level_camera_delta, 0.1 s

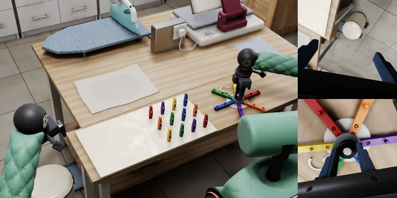R 461 1168 1417, 0 100 0, 9 0 -100, 35. L -298 919 845, 0 91 41, -77 26 -58, 110. Base. Camera 1214, 2 65 76, 100 -3 0

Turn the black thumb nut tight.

R500502500499500500465 L500500500 B500500500
